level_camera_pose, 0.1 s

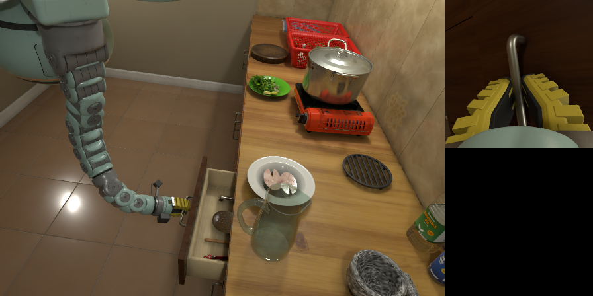R -63 864 654, 86 43 28, 46 -89 -4, 6. Camera 932, 6 65 76, 100 -9 0
R484716413586543528546411496006

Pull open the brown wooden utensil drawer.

R472716415586540532544410495001
